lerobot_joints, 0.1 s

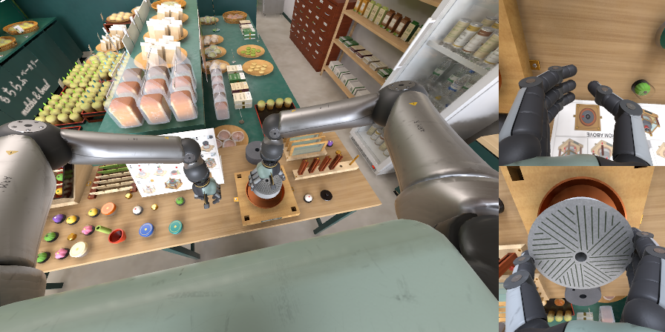R joints 85 34 -110 107 -70 -12 73, 456 -157 146, 0 -1 -100, 1 100 -1, 126, tips 0 -77 144, 23 68 147, 0 73 146, -23 68 147. L joints 85 23 -118 103 -62 -11 78, 444 101 109, -1 0 -100, 0 100 0, 16, tips 0 18 145, 23 -16 146, 0 -16 146, -23 -17 146. Torso joints 927. Base. Camera 128 -15 801, 54 -11 -84, -19 -98 0
{"right_j1.pos": 84.6, "right_j2.pos": 33.6, "right_j3.pos": -110.0, "right_j4.pos": 107.2, "right_j5.pos": -69.6, "right_j6.pos": -11.7, "right_j7.pos": 72.8, "right_grip.pos": 100, "right_thumb_x.pos": 0.0, "right_thumb_y.pos": -77.5, "right_thumb_z.pos": 143.6, "right_index_x.pos": 23.0, "right_index_y.pos": 67.7, "right_index_z.pos": 146.9, "right_middle_x.pos": 0.0, "right_middle_y.pos": 72.9, "right_middle_z.pos": 146.3, "right_ring_x.pos": -23.0, "right_ring_y.pos": 67.6, "right_ring_z.pos": 146.9, "left_j1.pos": 84.8, "left_j2.pos": 22.8, "left_j3.pos": -117.8, "left_j4.pos": 102.5, "left_j5.pos": -61.8, "left_j6.pos": -10.7, "left_j7.pos": 77.9, "left_grip.pos": 13, "left_thumb_x.pos": 0.0, "left_thumb_y.pos": 17.7, "left_thumb_z.pos": 144.6, "left_index_x.pos": 23.0, "left_index_y.pos": -15.9, "left_index_z.pos": 146.3, "left_middle_x.pos": 0.0, "left_middle_y.pos": -16.1, "left_middle_z.pos": 146.3, "left_ring_x.pos": -23.0, "left_ring_y.pos": -16.5, "left_ring_z.pos": 146.2, "t1.pos": 927.2, "forward.pos": 0.0, "left.pos": 0.0, "turn_left.pos": 0.0}

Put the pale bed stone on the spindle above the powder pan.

{"right_j1.pos": 82.5, "right_j2.pos": 33.1, "right_j3.pos": -110.7, "right_j4.pos": 105.3, "right_j5.pos": -68.0, "right_j6.pos": -13.3, "right_j7.pos": 71.4, "right_grip.pos": 93, "right_thumb_x.pos": 0.0, "right_thumb_y.pos": -19.6, "right_thumb_z.pos": 149.5, "right_index_x.pos": 23.0, "right_index_y.pos": 38.6, "right_index_z.pos": 150.0, "right_middle_x.pos": 0.0, "right_middle_y.pos": 43.0, "right_middle_z.pos": 152.3, "right_ring_x.pos": -23.0, "right_ring_y.pos": 38.5, "right_ring_z.pos": 149.9, "left_j1.pos": 84.7, "left_j2.pos": 22.9, "left_j3.pos": -117.8, "left_j4.pos": 102.6, "left_j5.pos": -61.7, "left_j6.pos": -10.8, "left_j7.pos": 77.9, "left_grip.pos": 13, "left_thumb_x.pos": 0.0, "left_thumb_y.pos": 17.9, "left_thumb_z.pos": 144.5, "left_index_x.pos": 23.0, "left_index_y.pos": -16.5, "left_index_z.pos": 146.3, "left_middle_x.pos": 0.0, "left_middle_y.pos": -16.0, "left_middle_z.pos": 146.3, "left_ring_x.pos": -23.0, "left_ring_y.pos": -16.4, "left_ring_z.pos": 146.3, "t1.pos": 927.7, "forward.pos": 0.0, "left.pos": 0.0, "turn_left.pos": 0.0}
